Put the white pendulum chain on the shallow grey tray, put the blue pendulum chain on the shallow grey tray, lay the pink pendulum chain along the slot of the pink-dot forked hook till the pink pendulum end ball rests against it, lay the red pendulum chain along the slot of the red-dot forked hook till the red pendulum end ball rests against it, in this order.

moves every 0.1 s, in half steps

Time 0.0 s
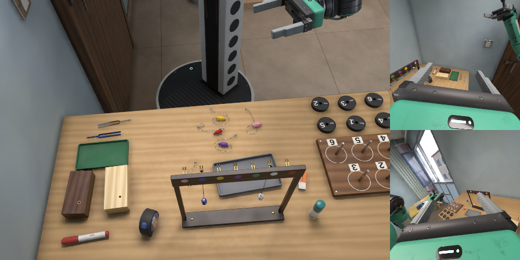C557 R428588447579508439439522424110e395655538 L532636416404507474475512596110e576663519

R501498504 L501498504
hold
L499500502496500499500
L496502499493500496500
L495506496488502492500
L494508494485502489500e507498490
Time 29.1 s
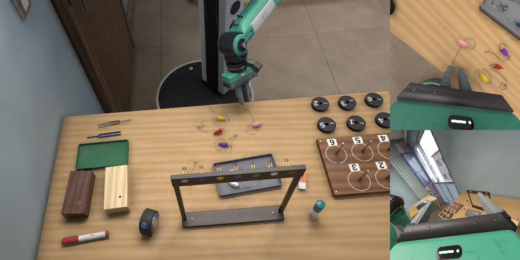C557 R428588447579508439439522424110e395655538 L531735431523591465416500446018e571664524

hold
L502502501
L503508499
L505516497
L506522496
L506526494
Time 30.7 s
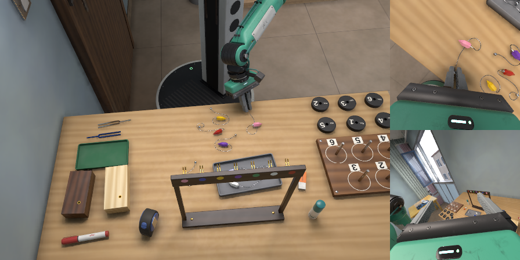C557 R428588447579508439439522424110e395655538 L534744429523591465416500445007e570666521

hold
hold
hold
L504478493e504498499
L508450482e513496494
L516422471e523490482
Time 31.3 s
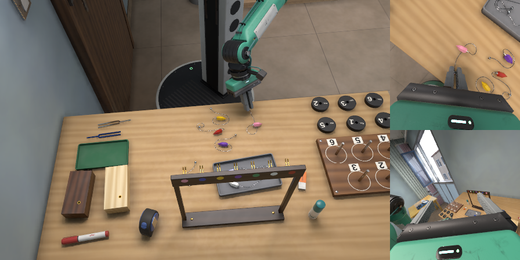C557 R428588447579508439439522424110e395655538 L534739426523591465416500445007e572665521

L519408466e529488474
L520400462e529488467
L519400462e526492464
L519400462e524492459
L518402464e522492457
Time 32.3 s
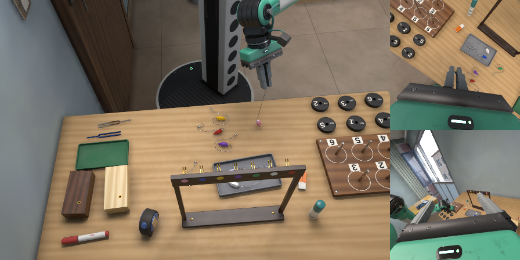C557 R428588447579508439439522424110e395655538 L541690411522589460413499451007e585659506

L485434482493512496500e508494461
L474436471490512497500
L467440464490512497500
L462448456492512498500
L454458447492512498500
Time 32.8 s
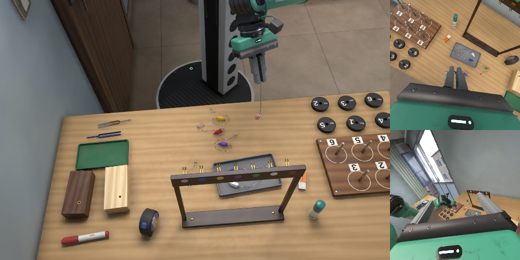C557 R428588447579508439439522424110e395655538 L533675401519585451408498461007e586658492

L443470435492512498500e472510411
L435480427490514497500e462510408
L431488421490514499500e459506411
L431492421490514499500e457502417
L430496423492512499500e454500422
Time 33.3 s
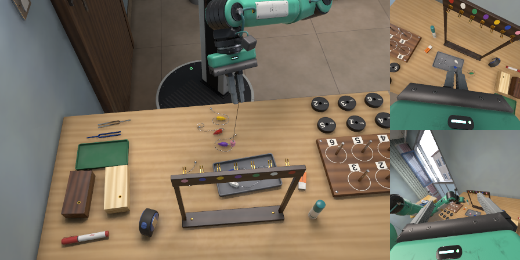C557 R428588447579508439439522424110e395655538 L516672380515580442404498472007e577659468

L432496424492512498500e452498426
L430496423490514497500e449496429
L428496422490514499500e447496435
L430498423492514499500e444494440
L432496424490514499500e444492444
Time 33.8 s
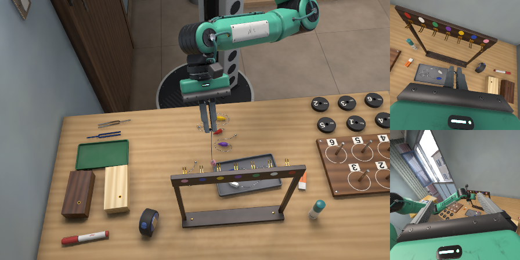C557 R428588447579508439439522424110e395655538 L498672358510576436401499484007e563658450

L438496432490514499500e450492452
L447496443492514499500e458494461
L456496454492512499500
L462498462494508500500
L469498471496506501500
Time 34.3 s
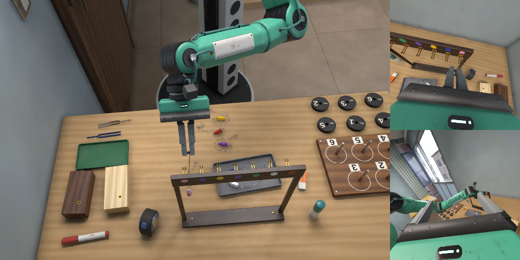C557 R428588447579508439439522424110e395655538 L486671343505571430400500493007e553656440

L477498480
L489498490498502499500
hold
hold
hold
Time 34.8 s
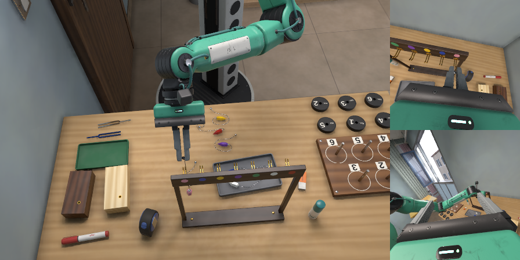C557 R428588447579508439439522424110e395655538 L483671341504571429400500494007e550655438

hold
hold
hold
hold
L499496504
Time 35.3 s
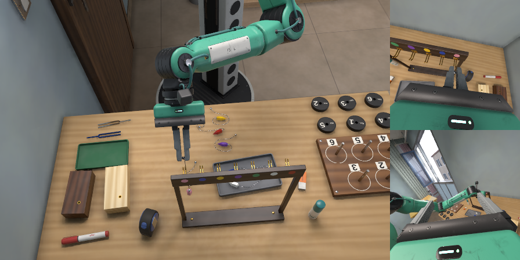C557 R428588447579508439439522424110e395655538 L483672341504571429400500494007e550655438

hold
hold
hold
hold
hold
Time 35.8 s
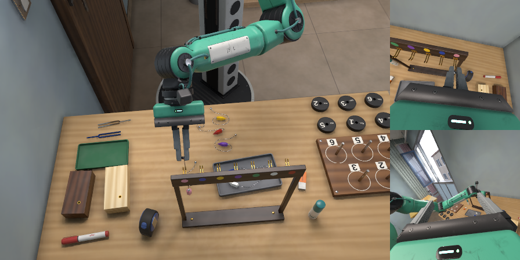C557 R428588447579508439439522424110e395655538 L483671341504571429400500494007e550655438

hold
hold
hold
hold
hold
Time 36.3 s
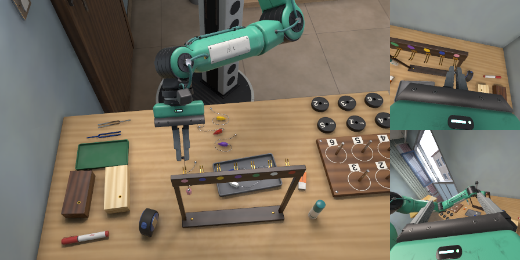C557 R428588447579508439439522424110e395655538 L483671341504571429400500494007e550655438

hold
hold
hold
hold
hold
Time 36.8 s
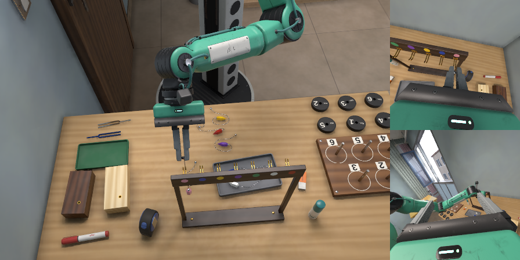C557 R428588447579508439439522424110e395655538 L483671341504571429400500494007e550655438

hold
hold
hold
hold
hold
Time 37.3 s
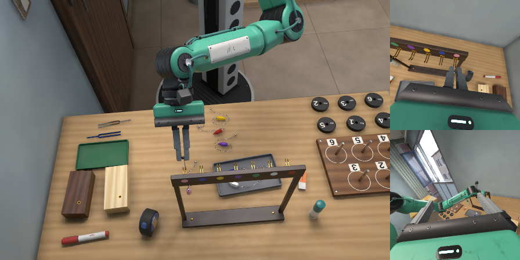C557 R428588447579508439439522424110e395655538 L483671341504571429400500494007e550655438

hold
hold
hold
hold
hold
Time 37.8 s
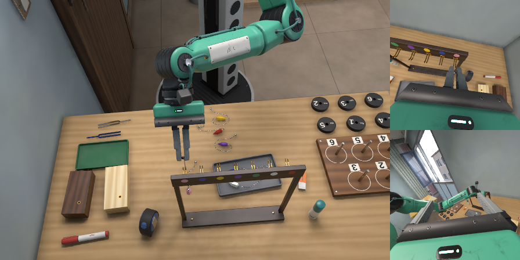C557 R428588447579508439439522424110e395655538 L483671341504571429400500494007e550655438

L500498500
L499500497
L498502493
L499502489
L500500485
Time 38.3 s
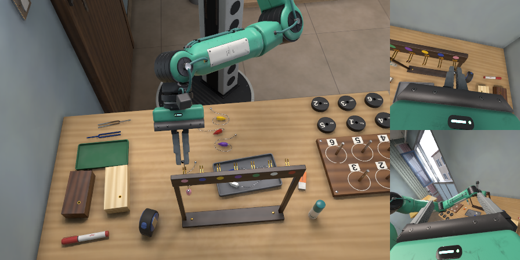C557 R428588447579508439439522424110e395655538 L483672338504571430400500494007e549655437

L499500483
L501500484
L502502488
L502504492
L503504497
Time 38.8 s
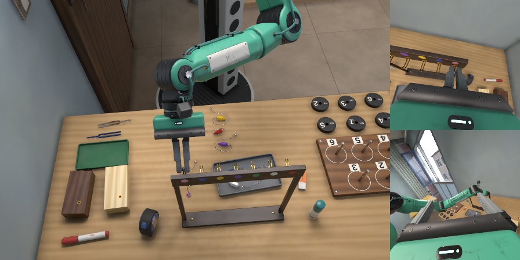C557 R428588447579508439439522424110e395655538 L483674334504571430400500494007e548654435

L502500501
L501498503500500500511
hold
hold
hold
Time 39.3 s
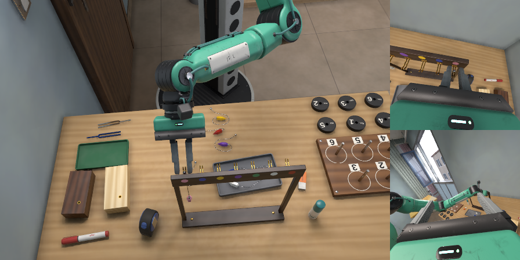C557 R428588447579508439439522424110e395655538 L484674334504571430400500494018e548654435

hold
hold
hold
hold
L501492511
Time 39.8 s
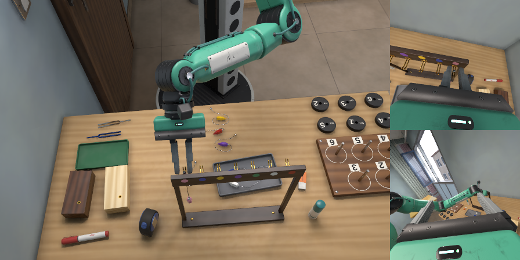C557 R428588447579508439439522424110e395655538 L484674334504571430400500494018e548654435

L500488521e498506508
L500486540
L498488558500502500500
L501500576503506499500
L503518587503512499500
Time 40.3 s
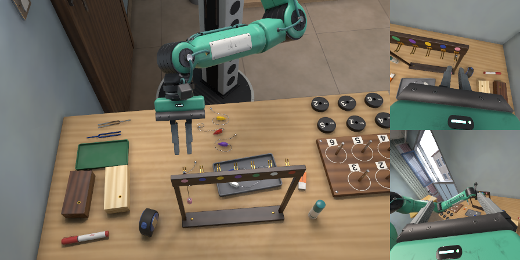C557 R428588447579508439439522424110e395655538 L483673348502572430400501497018e552656440

L506538592505520497500e552512548
L509554591508526496500e557508550
L510566587510532495500e562498547
L511574583510534495500e566490542
L512576581510534495500e564484537
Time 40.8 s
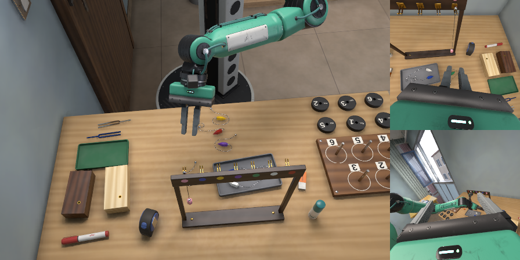C557 R428588447579508439439522424110e395655538 L486690371487577437403503524018e569657453

L512576581512536495500e559480534
L512576581512538495500
L512576581510536495500
L512576581510536495500e543474518
L511576583512536495500e536476514
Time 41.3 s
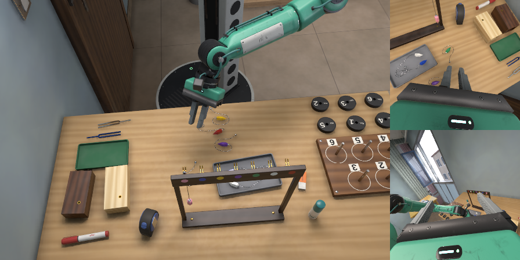C557 R428588447579508439439522424110e395655538 L488709390474583451415504552018e584650461

L512576581512536495500
L512576581510536495500
L510572573509532497500
L505566563508528496500
L502552545507520498500e497486472
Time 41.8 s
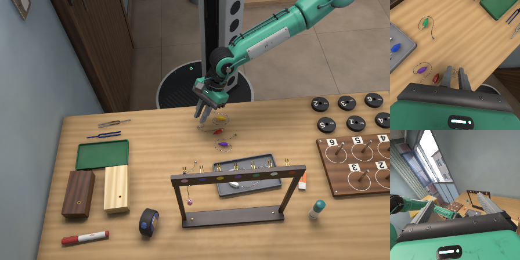C557 R428588447579508439439522424110e395655538 L491729409465588468434501575018e589645461

L501538530505514497500e495488471
L501522517503508499500
L499510508
hold
L499498504
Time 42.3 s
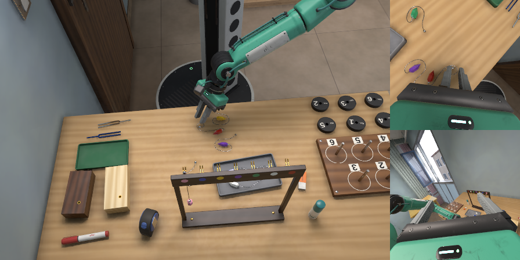C557 R428588447579508439439522424110e395655538 L491735413464589472439500580018e589644457

hold
hold
hold
hold
hold
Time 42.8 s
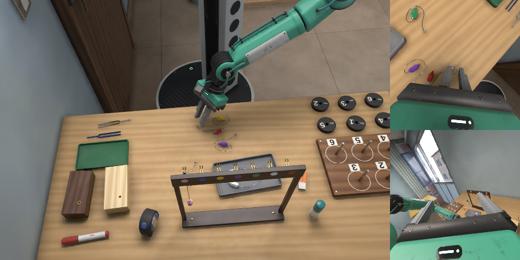C557 R428588447579508439439522424110e395655538 L491735413464589472439500580018e588644457

hold
hold
hold
hold
hold
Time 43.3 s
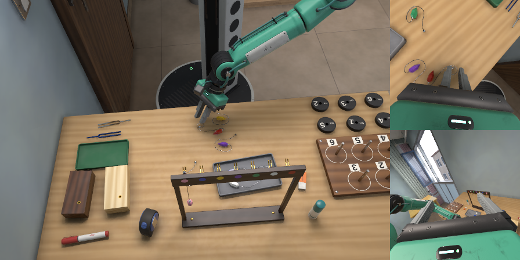C557 R428588447579508439439522424110e395655538 L491735413464589472439500580018e588644457

hold
hold
hold
hold
hold
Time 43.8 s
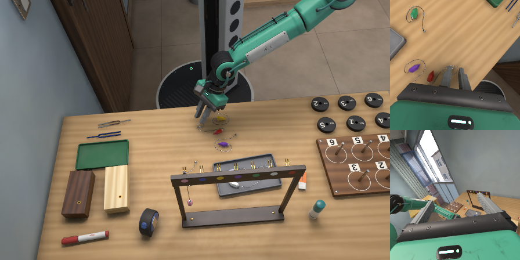C557 R428588447579508439439522424110e395655538 L491735413464589472439500580018e588644457

hold
hold
hold
hold
hold
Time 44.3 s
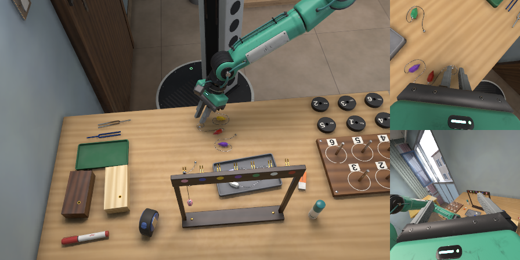C557 R428588447579508439439522424110e395655538 L491735413464589472439500580018e588644457

hold
hold
hold
hold
hold
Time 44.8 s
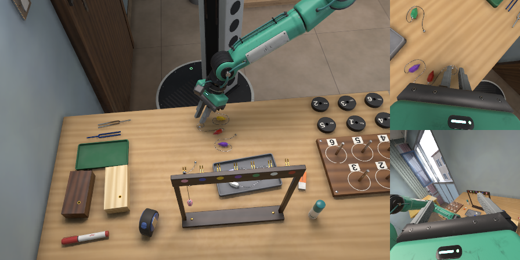C557 R428588447579508439439522424110e395655538 L491735413464589472439500580018e588644457

hold
hold
hold
hold
hold
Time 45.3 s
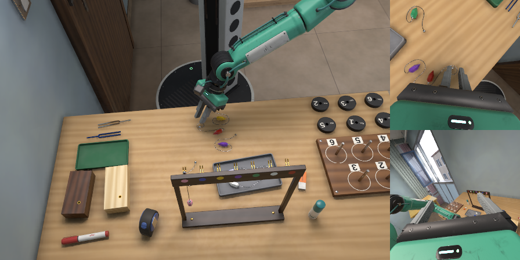C557 R428588447579508439439522424110e395655538 L491735413464589472439500580018e588644457

hold
hold
hold
hold
hold
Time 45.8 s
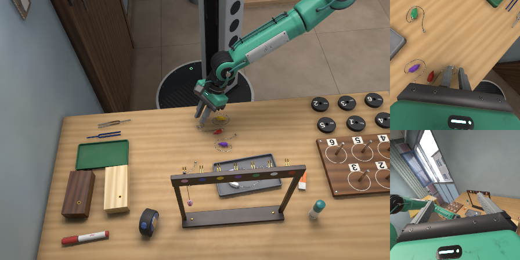C557 R428588447579508439439522424110e395655538 L491735413464589472439500580018e588644457

hold
hold
hold
hold
hold
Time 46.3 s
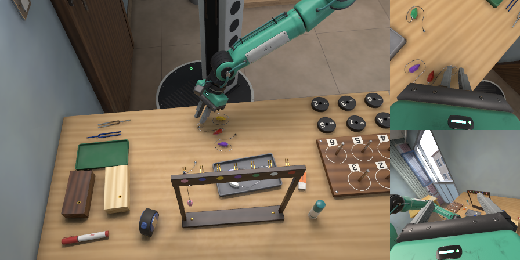C557 R428588447579508439439522424110e395655538 L491735413464589472439500580018e588644457

hold
hold
hold
hold
hold
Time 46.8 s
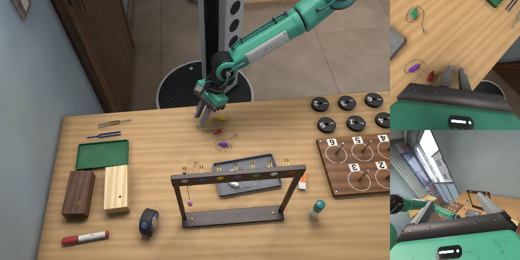C557 R428588447579508439439522424110e395655538 L491735413464589472439500580018e588644457

hold
L499502502e495498490
L498508499e493496483
L497516497e489500482
L495522496e485506487
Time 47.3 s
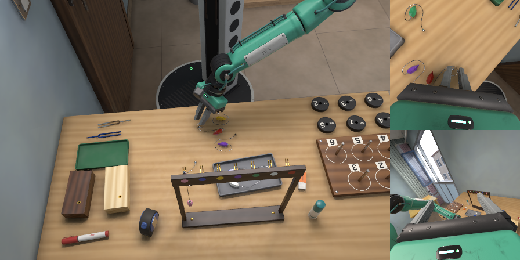C557 R428588447579508439439522424110e395655538 L491737412464589472439500579018e587643455

L493524496e483510493
L495524496e482514496
L497520497e485514500
L497514497e487512500
L496508499e492508499
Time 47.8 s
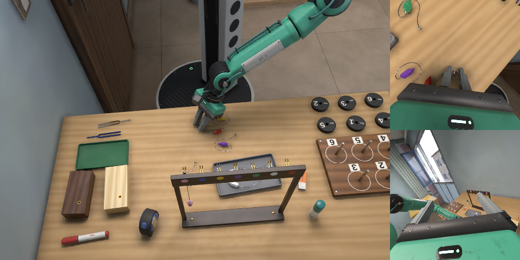C557 R428588447579508439439522424110e395655538 L490744410464589472439500579018e584646454

L497504501e494504498
Le496502499
L501502503500502500491
L501502503500500500491
L499502504500500500497
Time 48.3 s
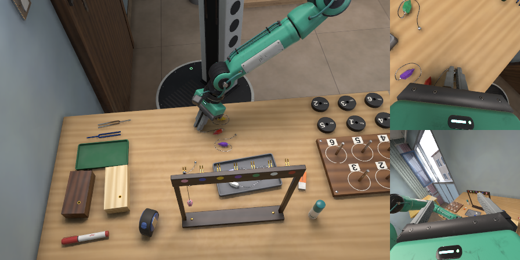C557 R428588447579508439439522424110e395655538 L490744410463589472439500580008e583647454

hold
hold
L501502504500500500497
hold
hold
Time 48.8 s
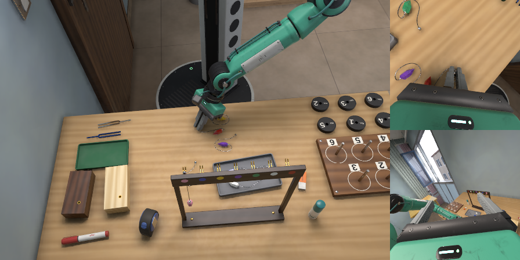C557 R428588447579508439439522424110e395655538 L490744410463589472440500580006e583647454

hold
L509478499
L520450496e525462481
L530422491e538438472
L537408491e545418466
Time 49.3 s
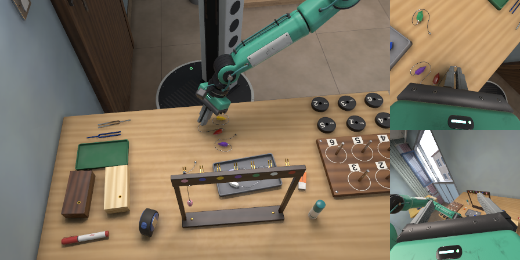C557 R428588447579508439439522424110e395655538 L493735409463589472439500580006e589639451

L540400488e543404459
L540400488e539392456
L540400486e530378451
L540400486e517356440
L530414493500496500500e507376452
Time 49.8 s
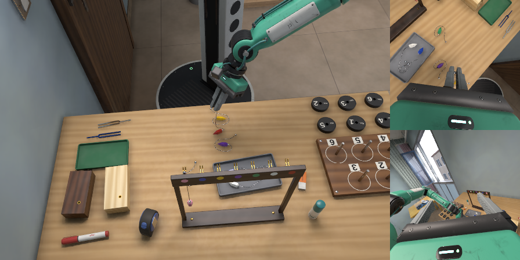C557 R428588447579508439439522424110e395655538 L504708405463589472439500580006e598608439

L518424497498492499500e515430492
L511430497496486501500e533492540
L511432497493480502500e541540574
L513432494492474504500e537556581
L514432483491472503500e525564578
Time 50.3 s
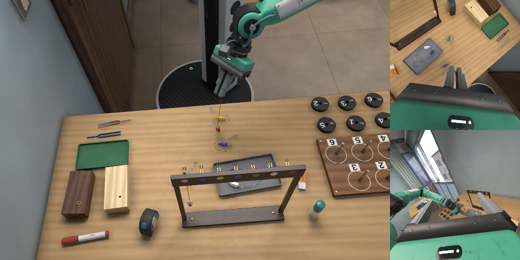C557 R428587447579508439439522424110e395655538 L507688403467587462427502568006e606606450

L520434471491470503500e515554564
L526438460491470503500e509546551
L532446452491470503500e502550547
L537454445490470505500e497546537
L545464432490470505500e494530519
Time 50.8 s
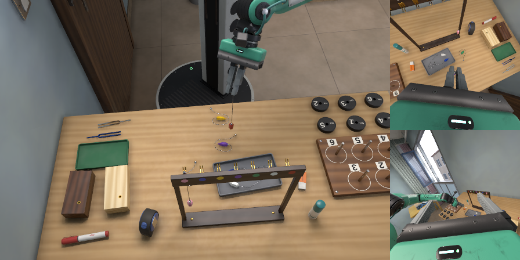C557 R428588447579508439439522424110e395655538 L515674390476582448411503546006e609619465

L553476420491470503500e493518502
L558486411491470503500e490516493
L556492411491470503500e487518487
L556496411491472503500e484518484
L558496411491472503500
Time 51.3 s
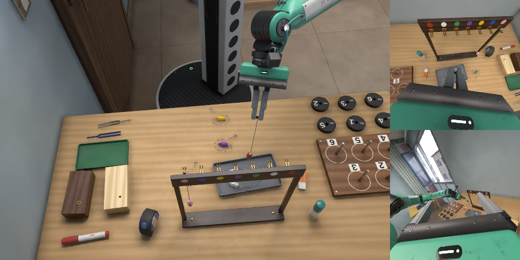C557 R428588447579508439439522424110e395655538 L528672368488577438403503523006e606623463

L555498419491470503500
L546498429491470503500
L538496441491474503500
L532494452491478503500
L527496462493484502500
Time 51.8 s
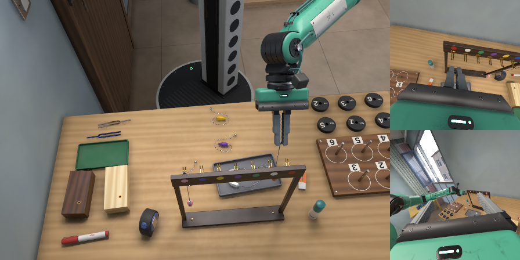C557 R428588447579508439439522424110e395655538 L541672348503571430400500497006e601627458

L520498471
L512496481498496499500e492504487
L507498492
L502498501
hold
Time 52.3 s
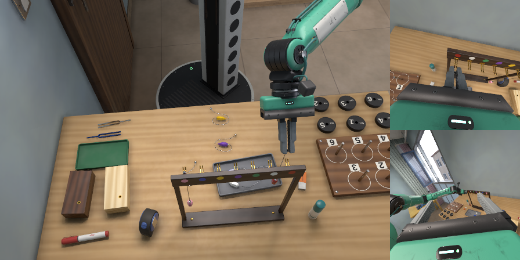C557 R428588447579508439439522424110e395655538 L543672344505571429400500494006e600628456

L501496504
hold
hold
hold
hold
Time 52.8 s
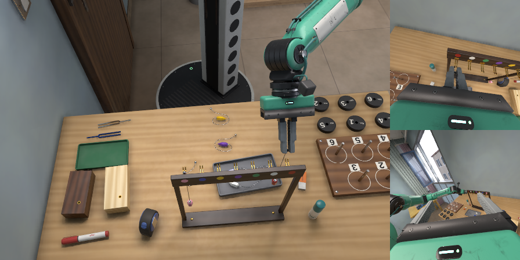C557 R428588447579508439439522424110e395655538 L543672344505571429400500494006e600628456

hold
hold
hold
hold
hold
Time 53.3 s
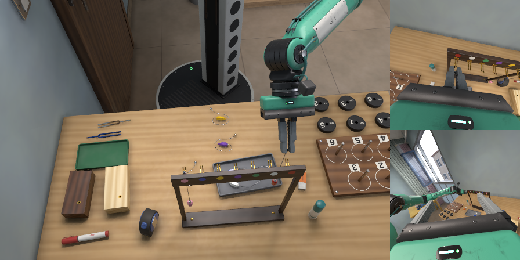C557 R428588447579508439439522424110e395655538 L543672344505571429400500494006e600628456

hold
hold
hold
hold
hold
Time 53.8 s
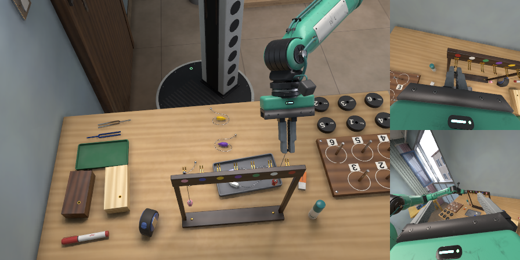C557 R428588447579508439439522424110e395655538 L543672344505571429400500494006e600628456

hold
hold
hold
hold
hold
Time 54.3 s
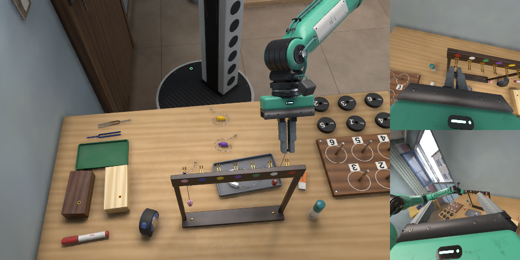C557 R428588447579508439439522424110e395655538 L543672344505571429400500494006e600628456

hold
hold
hold
hold
hold
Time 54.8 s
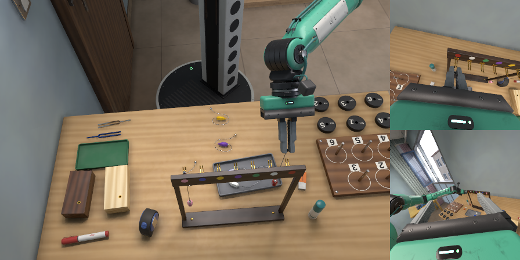C557 R428588447579508439439522424110e395655538 L543672344505571429400500494006e600628456

hold
hold
hold
hold
hold
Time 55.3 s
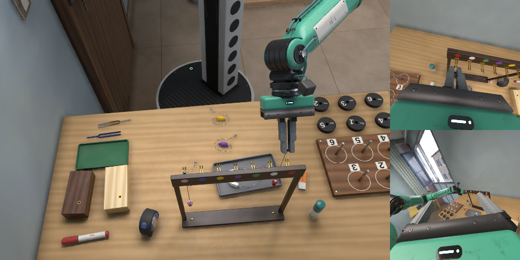C557 R428588447579508439439522424110e395655538 L543672344505571429400500494006e600628456

hold
hold
L499498502
L496498499
L496498494
